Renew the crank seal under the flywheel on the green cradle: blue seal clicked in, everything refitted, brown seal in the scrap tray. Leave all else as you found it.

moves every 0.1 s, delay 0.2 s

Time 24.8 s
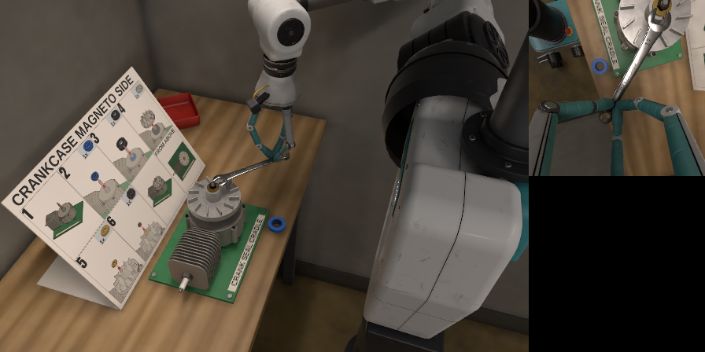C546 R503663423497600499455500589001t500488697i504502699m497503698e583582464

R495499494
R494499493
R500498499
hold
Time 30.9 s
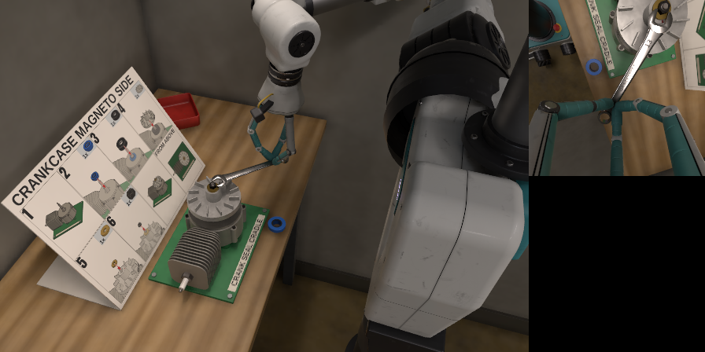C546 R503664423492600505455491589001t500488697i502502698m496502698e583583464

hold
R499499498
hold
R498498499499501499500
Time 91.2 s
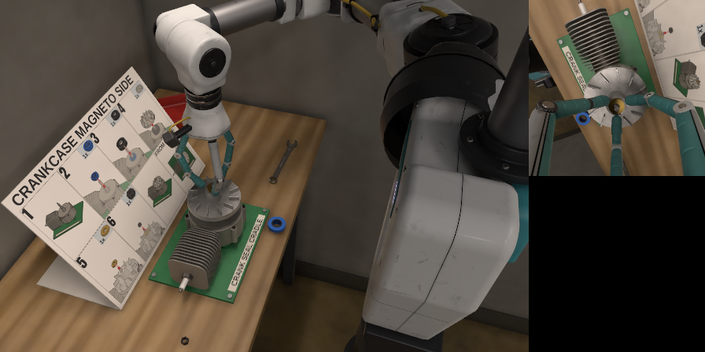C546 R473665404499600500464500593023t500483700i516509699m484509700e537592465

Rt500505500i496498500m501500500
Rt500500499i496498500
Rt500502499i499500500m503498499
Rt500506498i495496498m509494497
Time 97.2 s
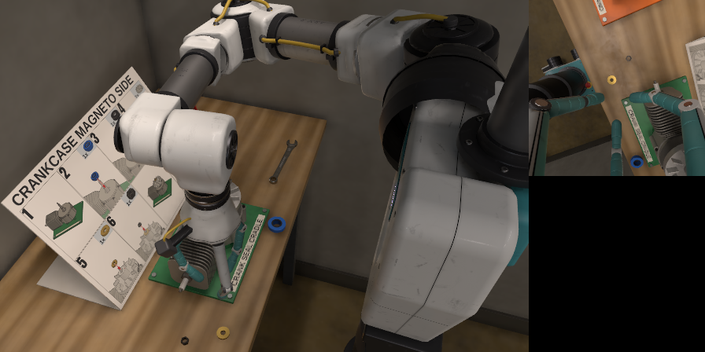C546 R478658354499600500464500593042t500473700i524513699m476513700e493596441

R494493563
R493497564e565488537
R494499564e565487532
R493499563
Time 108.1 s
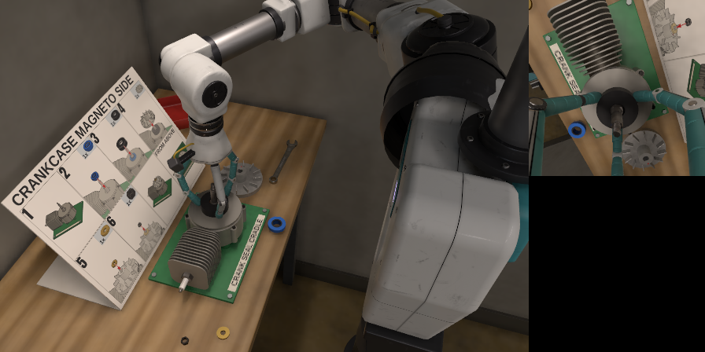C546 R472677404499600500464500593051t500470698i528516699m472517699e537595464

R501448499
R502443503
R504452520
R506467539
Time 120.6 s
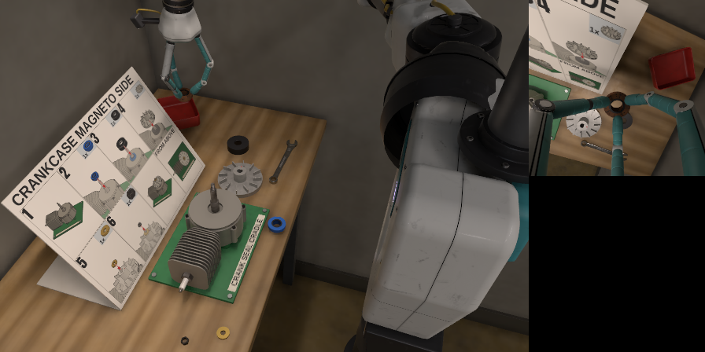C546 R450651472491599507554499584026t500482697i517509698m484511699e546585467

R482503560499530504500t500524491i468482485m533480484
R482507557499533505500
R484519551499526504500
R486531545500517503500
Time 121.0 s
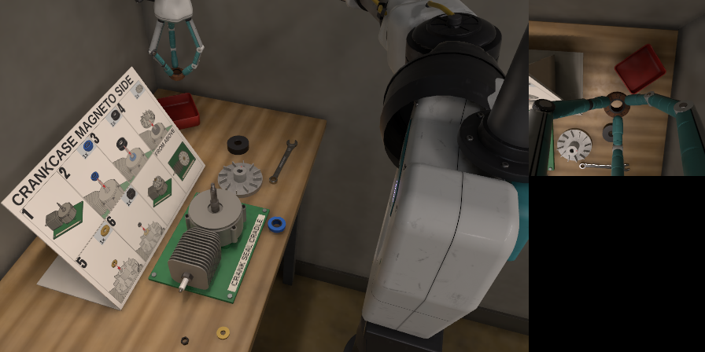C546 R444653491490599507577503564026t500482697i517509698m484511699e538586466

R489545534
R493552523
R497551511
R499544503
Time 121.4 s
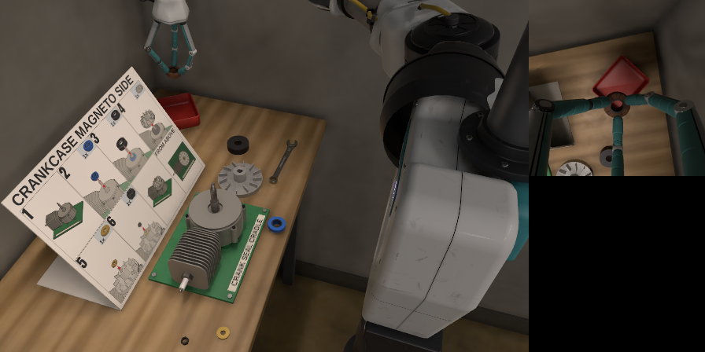C546 R439669506489599508585505552026t500482697i517509698m484511699e530590463

R501528499
R501513498t500516495i477487490m524484490
Rt500515495i478488491m522485490
hold
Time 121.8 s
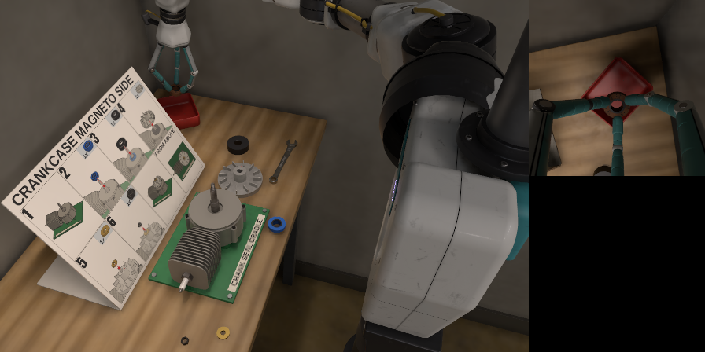C546 R439678507489599508585505552026t500482697i517509698m484511699e528595462

hold
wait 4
R500507499
R500518500
R499529500
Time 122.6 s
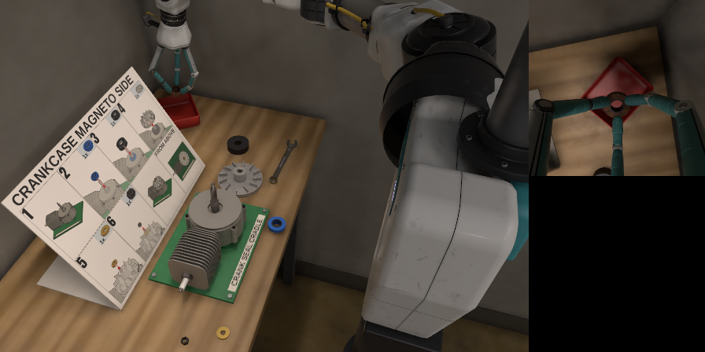C546 R439679507488599509585505552026t500482697i517509698m484511699e528596462

R499533501
R499532500
R500528500
R500521499
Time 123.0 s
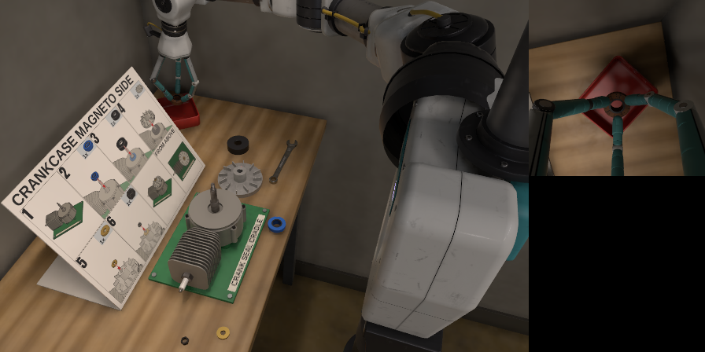C546 R438689507489599508585505552026t500482697i517509698m484511699e525600460

R500515498
R500508498
R501503498i479488491
Rt500509498i485492495m515490494
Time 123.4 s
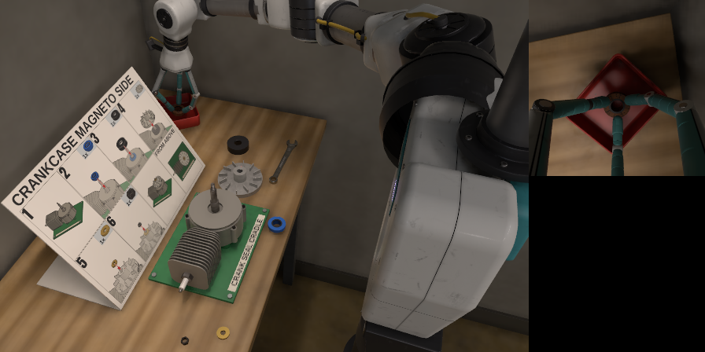C546 R438697508489599508585505552026t500482697i517509698m484511699e523603458

Rt500498501i498499499m502497499
Rt500490502i507504501m493503501
Rt500489502i508506501m491504501
Ri509506501m489506501
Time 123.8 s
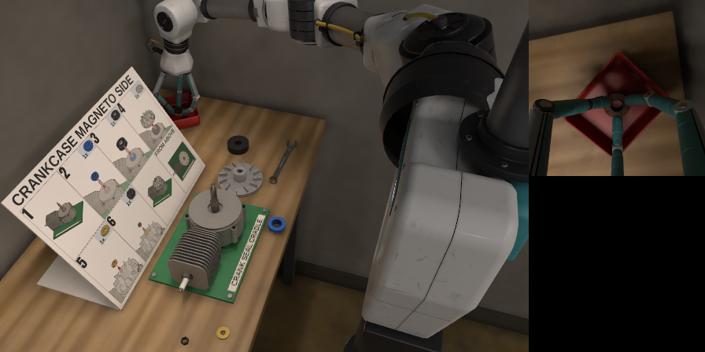C546 R438697508489599509585505552026t500481698i517509698m483510698e523603458

Ri503503500m495503500
Rm499501500
Ri499500500m501499500
hold
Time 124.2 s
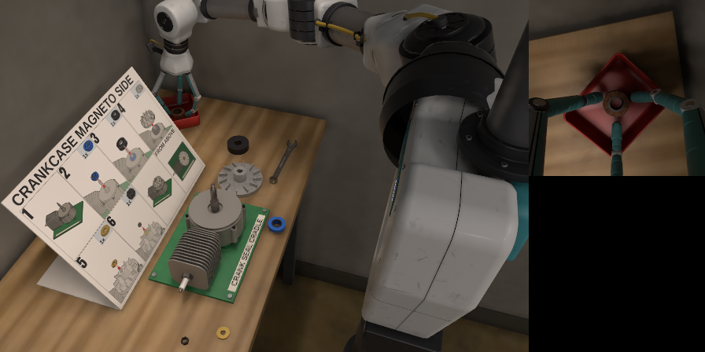C546 R438697508489599509585505552046t500471700i525515699m474515699e523603458

hold
R501484498
R501469498
R501452499
R502442498
R501435498
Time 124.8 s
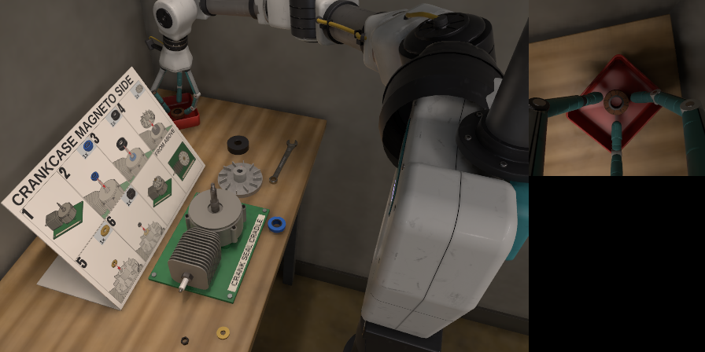C546 R438692508489599509585505552046t500471700i525515699m475514699e525600460

R501431498e503470506
R503431495
R507434489t500497500i503501500m498502500
R517451474499499499500m497502500
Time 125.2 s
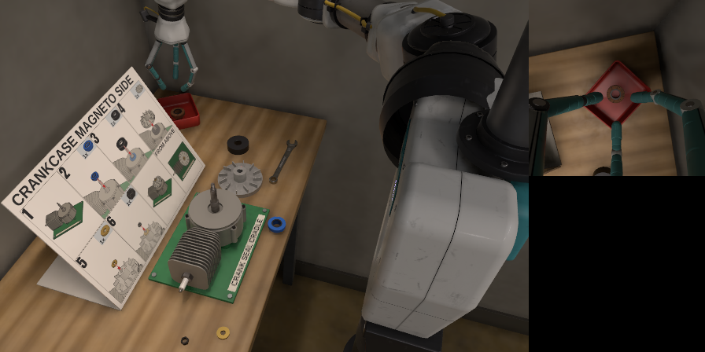C546 R438670508488599509585505552046t500471700i525515699m475514699e528590463

R527470460499498498500
R535486449499498498500i501501500
R538494443499497498500
R539497441498497497500
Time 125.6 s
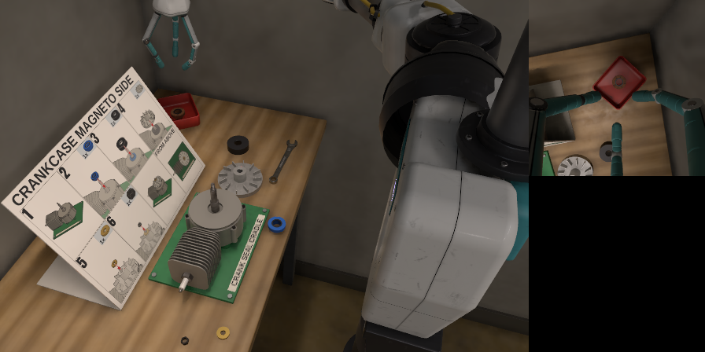C546 R444655499489599509585505553052t500468700i528516699m472516699e540585466

R538499441498497497500
R538499441498497497500
R538499441498497497500
R539499441497497497500
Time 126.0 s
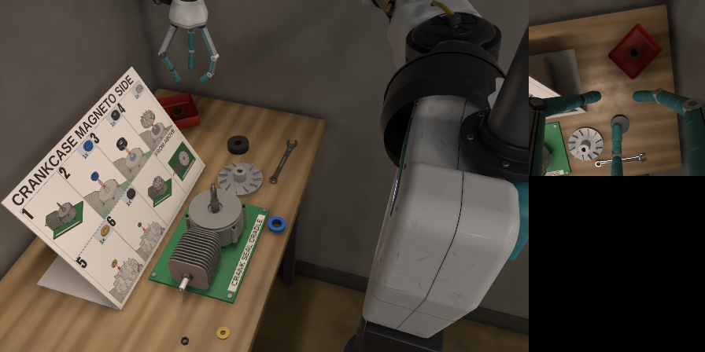C546 R457654479491599508583503556052t500468700i528516699m472516699e554584467

R539500441497497497500
R538500442
R538499442498497498500
R538499442498497497500
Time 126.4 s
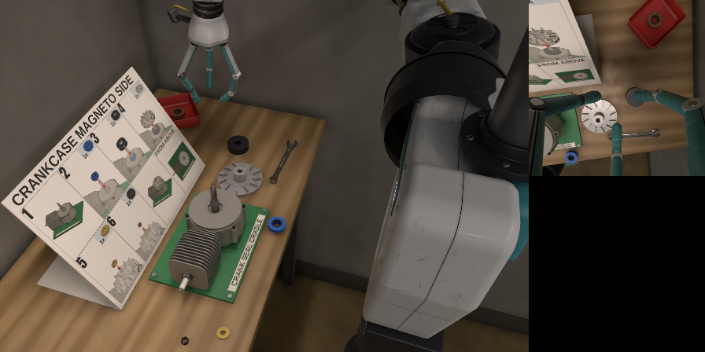C546 R471654459493600506581502559052t500468700i528516699m472516699e564583467

R537499442498497497500
R537499443498497497500
R537499443498497497500
R537501443498497497500
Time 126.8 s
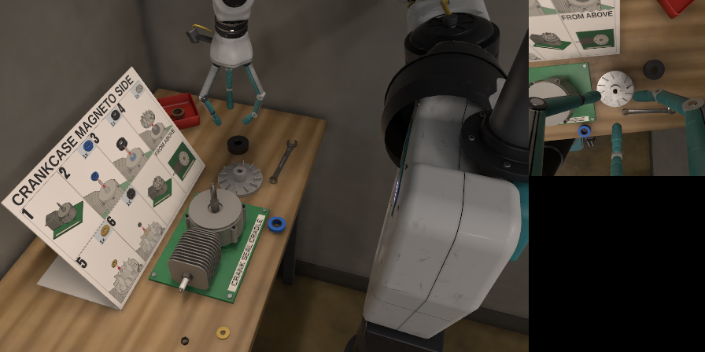C546 R484654440496600504579501561052t500468700i528516699m472516699e570582467

R536506444498497497500
R535517446498497497500
R533530450498497498500
R526544461
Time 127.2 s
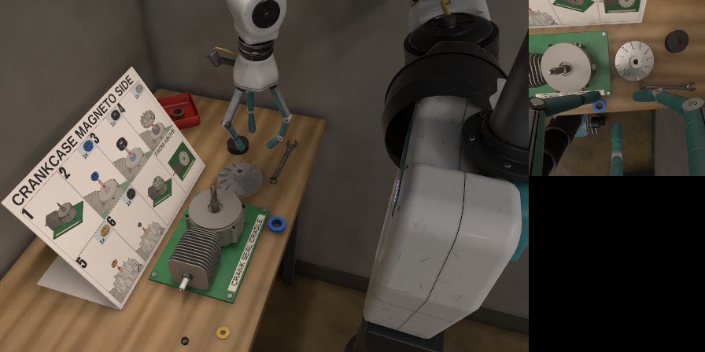C546 R496655421498600503577500564052t500468700i528516699m472516699e571582466

R518554473
R510559485e495511500
R505558492
R502551496
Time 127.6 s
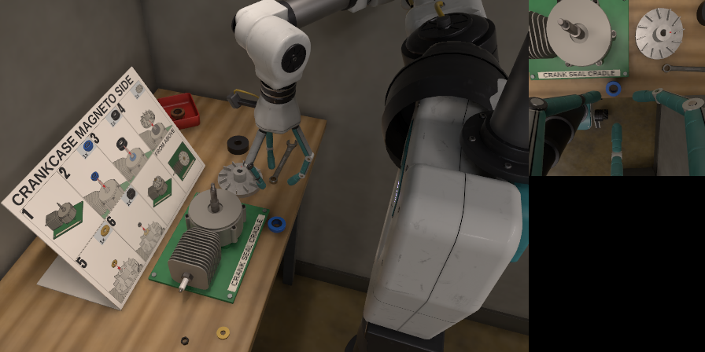C546 R505671409500600502575499566052t500468700i528516699m472516699e568587467

R502541498
R502525498
R501511499
hold
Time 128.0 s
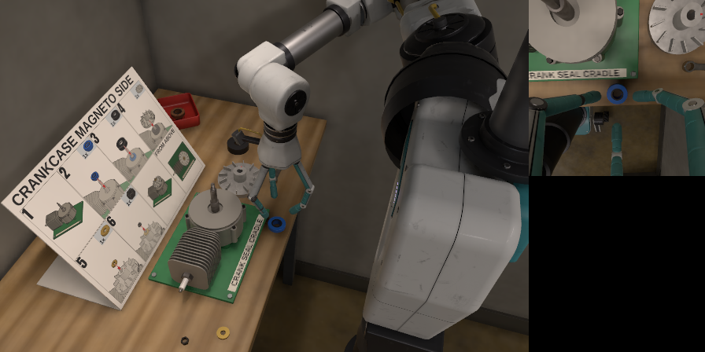C546 R506688408500600501575499566052t500468700i528516699m472516699e565591466

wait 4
R500499499
hold
hold
R500511499
R499522499
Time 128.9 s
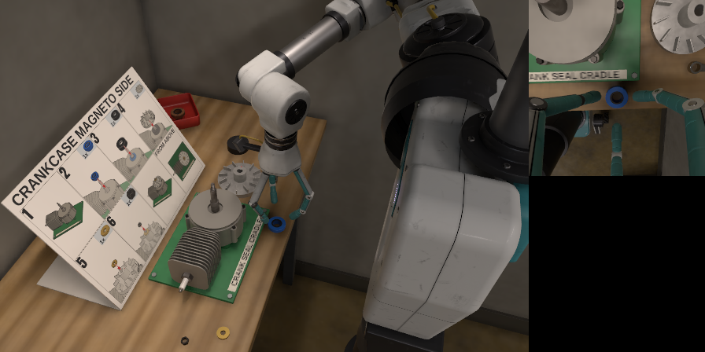C546 R505690408500600501575499566052t500468700i528516699m472516699e565591466

R500526499
R500521499
R500513499
R501506498
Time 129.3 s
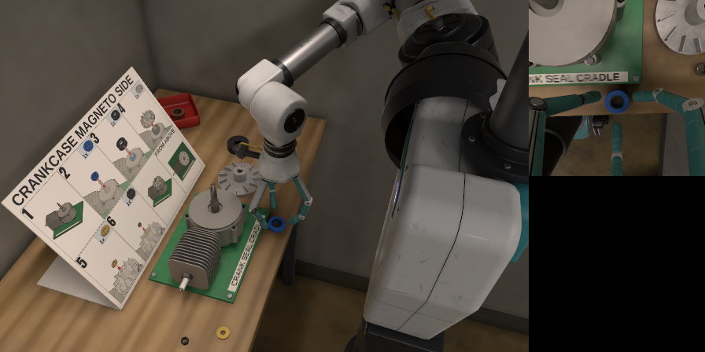C546 R505697408500600501575499566052t500468700i528516699m472516699e563594466

hold
Rt500503500i498499500m502499500
Rt500505500i496498500m504498500
Rt500505500
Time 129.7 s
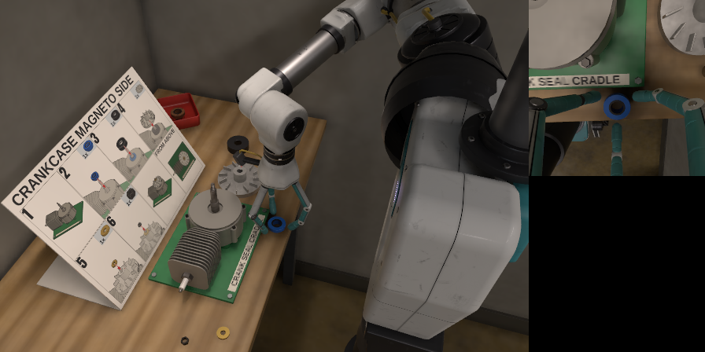C546 R505700408500600501575499566052t500468700i528516699m472516699e563595466

Rt500505500i496498500m504498500
Rt500505500i496498500m504498500
Rt500505500i497498500m504498500
Rt500505500i497497500m504497500
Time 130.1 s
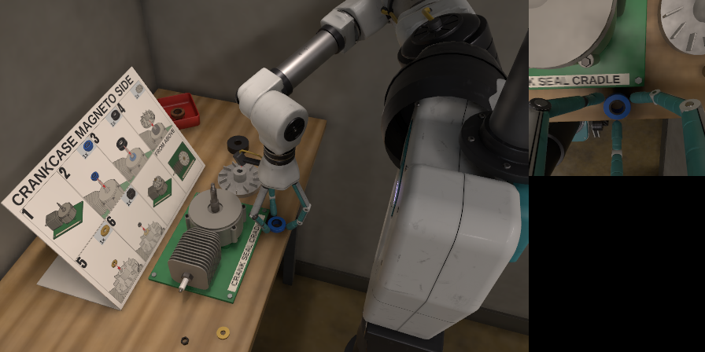C546 R505700408500600501575499566039t500475700i522514699m477514699e563595466

Rt500505499i495496499m506496499
Rt500515495i481489494m519489494
R500499499t500525490i469483487m531482487
Rt500527489i466481484m534480484
Rt500521493i472484488m530483487
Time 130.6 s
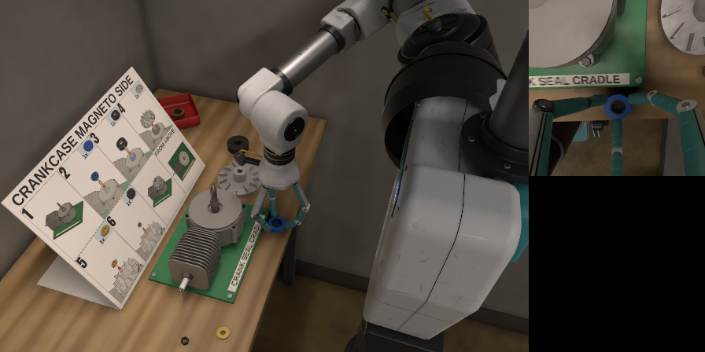C546 R505699408500600501575499566026t500483697i518510698m482510698e563595466

Rt500520493i472484488m528484488
Rt500521493i470483488m530484488
R500501499500500500500t500522492i469482487m531483487
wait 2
R501494499
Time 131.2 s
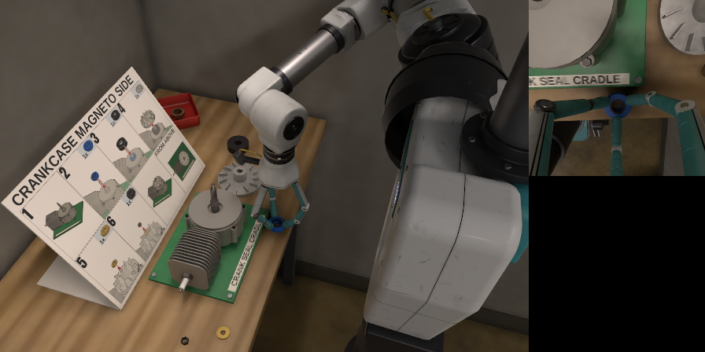C546 R505699408500600501575499566026t500483697i518510698m482510698e563595466

R501486499
R500473499t500523492i468482486m532482486
R500462498
R500452498
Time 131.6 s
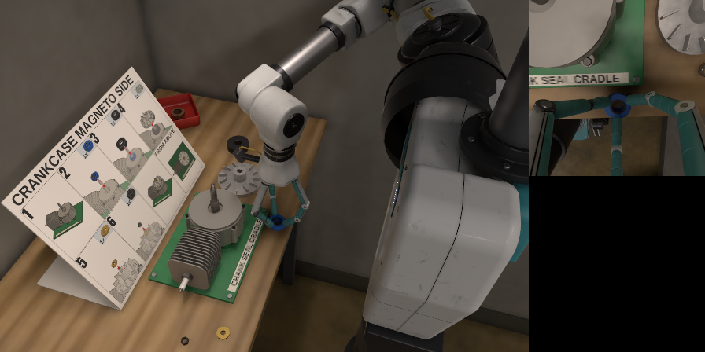C546 R505695408500600501575499566027t500483697i518511698m481510699e564593466

R501444498
R500439498
R497437499
R486439499
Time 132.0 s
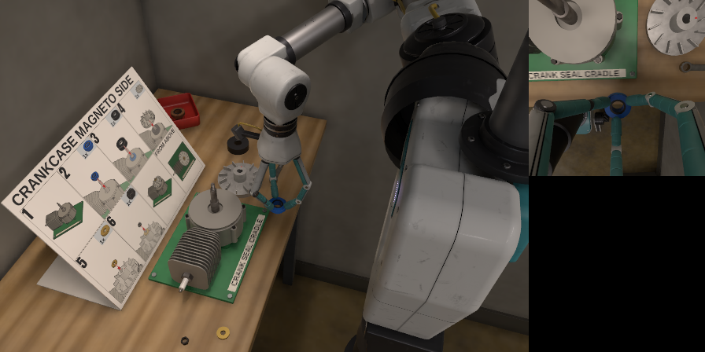C546 R505677408499600501575500566027t500483697i517511698m481510699e568588467

R474444499
R460455496e460497502
R451466492e449500502
R446479489e443503499
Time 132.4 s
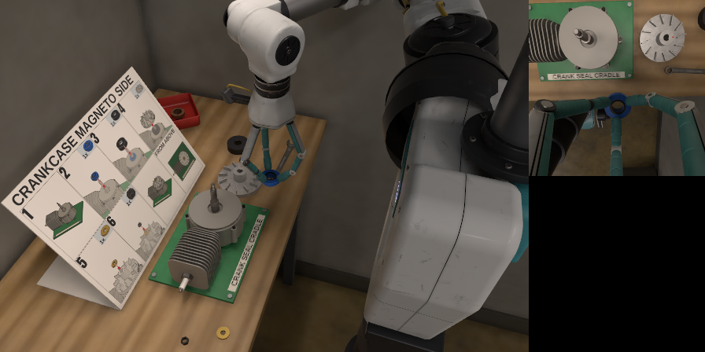C546 R497658408500600501575500566027t500483697i517511698m481510699e561585467

R446490489e446506496
R452499490
R461506492
R475511494
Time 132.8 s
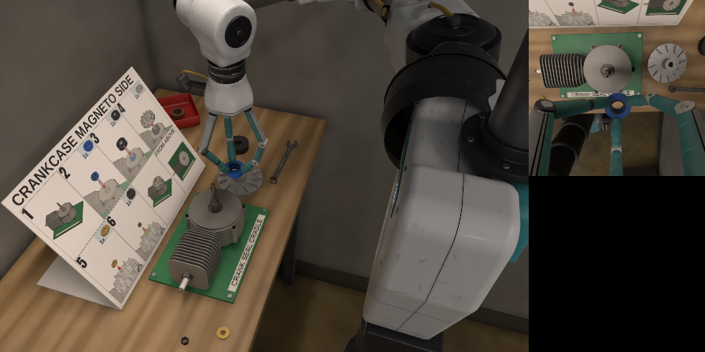C546 R479654405501600501575499566027t500483697i517511698m481510699e541587466

R488513496
R496510498
hold
hold
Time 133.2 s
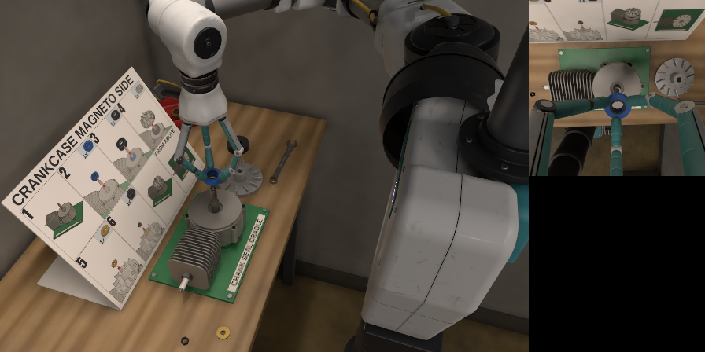C546 R472658403500600501575499566027t500483697i517511698m481510699e535589465

hold
R501499498
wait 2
R500501499
R500503499
R500508499
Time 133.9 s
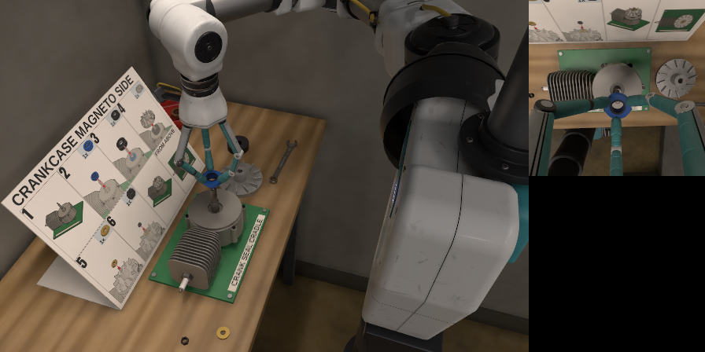C546 R472658403500600501575499566027t500483697i517511698m481510699e535590465

R501514498
R501520498
R501523498
R500523499
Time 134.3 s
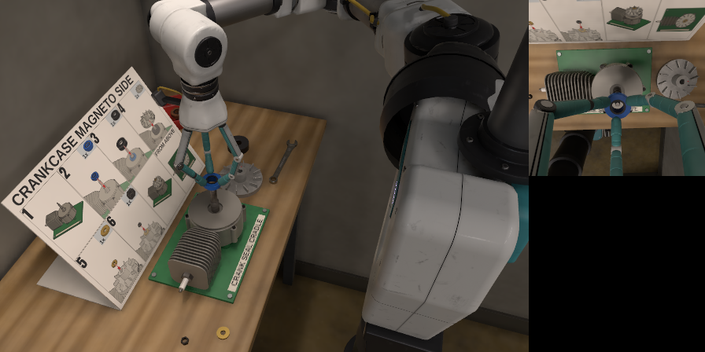C546 R472663403500600501575499566027t500483697i517511698m481510699e535591464

R501520499
R501513498
hold
hold
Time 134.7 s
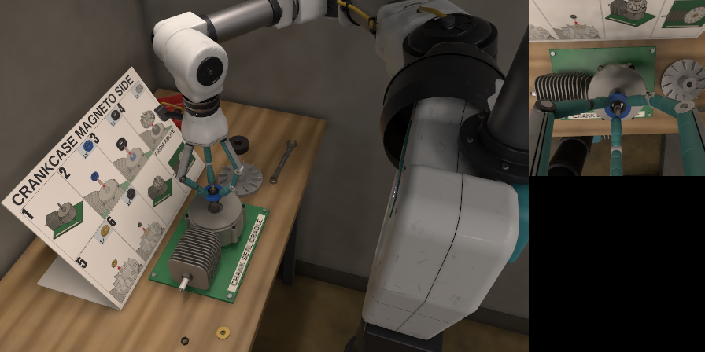C546 R472670404500600501575499566027t500483697i517511698m481510699e535594464

hold
hold
R500500499
R500502499
R501504499
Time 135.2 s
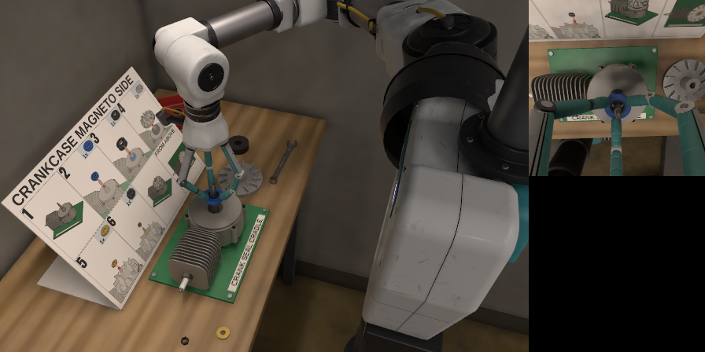C546 R472671403500600501575499566027t500483697i517511698m481510699e535594464

R501505499
R501505499
R500505498
R500505498
